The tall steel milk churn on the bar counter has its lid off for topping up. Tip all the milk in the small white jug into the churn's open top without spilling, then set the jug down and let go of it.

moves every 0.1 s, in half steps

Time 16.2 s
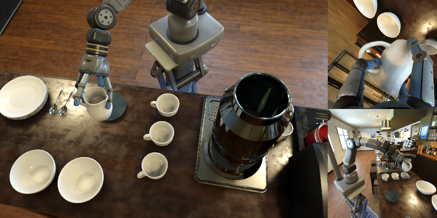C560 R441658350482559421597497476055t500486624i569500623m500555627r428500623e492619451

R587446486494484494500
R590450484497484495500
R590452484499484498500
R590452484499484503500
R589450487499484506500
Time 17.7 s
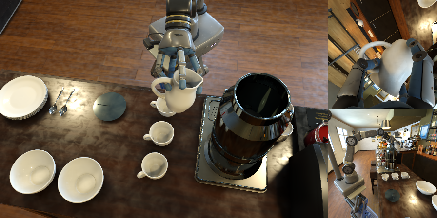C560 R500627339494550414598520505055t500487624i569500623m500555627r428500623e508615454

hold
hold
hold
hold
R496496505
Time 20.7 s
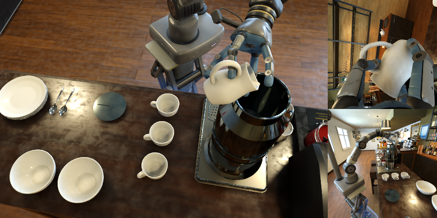C560 R531612333457527414557582498055t500488623i569500623m500557627r428500623e528626438

R505494504498500523500
R507496503497500521500
R507496503497500521500
R507494503498500523500
R507492503498500523500
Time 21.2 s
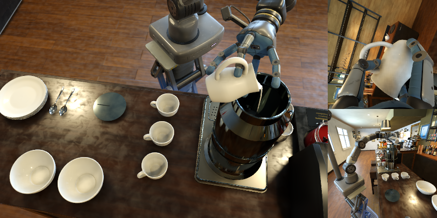C560 R533611333453516413539592496055t500488623i569500623m500557627r428500623e529625439

R507494503498500523500
R508494505498500523500
R509494503498500523500
R509494503498500523500
R509494503498500523500
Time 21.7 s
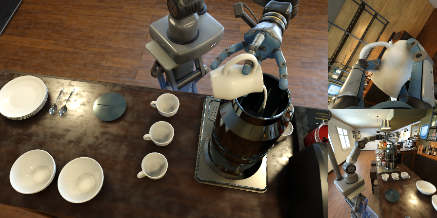C560 R536610334450504413518598495055t500488623i569500623m500557627r428500623e530625440

R509494503498500523500
R512494504498500523500
R515494505498500523500
R517494503498498525500
R518494502499500527500
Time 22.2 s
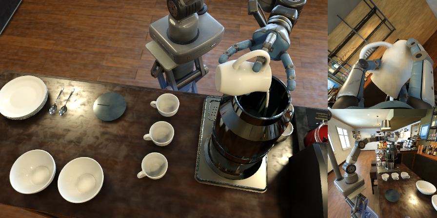C560 R541609334451492413495600493055t500488623i569500623m500557627r428500623e532626441

R519494504497500528500
R521496503497500528500
R519496504496500527500
R517496503498500523500
R512496504499500520500
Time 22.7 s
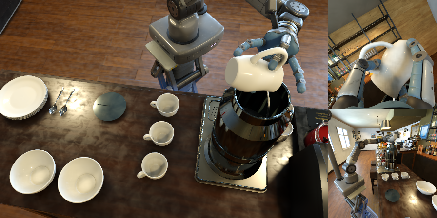C560 R547608335455478414471595491055t500488623i569500623m500557627r428500623e533627440

R507498503499500513500
R504498502498500508500
hold
hold
hold
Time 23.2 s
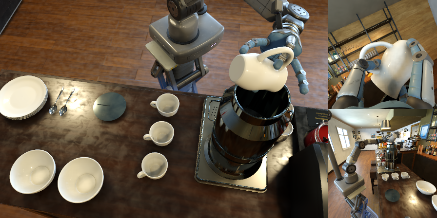C560 R549608335456474414464593490055t500488623i569500623m500557627r428500623e534627440

hold
hold
R493496500501500497500
R488496500502500492500
R484496501502500484500
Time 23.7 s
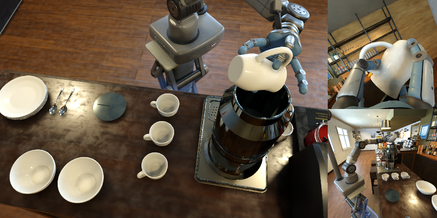C560 R548608335456476414467594491055t500488623i569500623m500557627r428500623e534627440

R477494501502500477500
R471492500503500472500
R467494500503500467500
R466494499502500463500
R462496501502500463500
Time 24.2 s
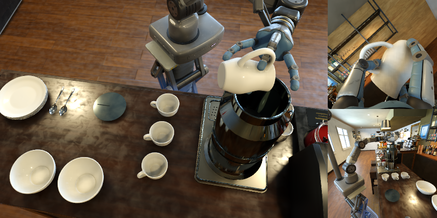C560 R541608334451491413494600493055t500488623i569500623m500557627r428500623e532626440

R442508507503502467500
R419520512504504469500
R404532515503508467500
R403540516501510468500
R407546515501514468500
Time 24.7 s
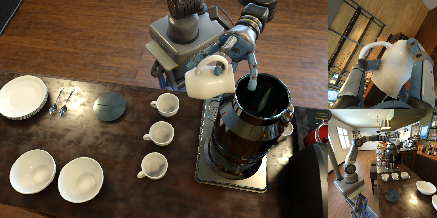C560 R520615336447508416525597493055t500488623i569500623m500557627r428500623e522620447

R410550516500518467500
R413552516500518467500
R416550517498518468500
R420550516496520469500
R423550517496522469500
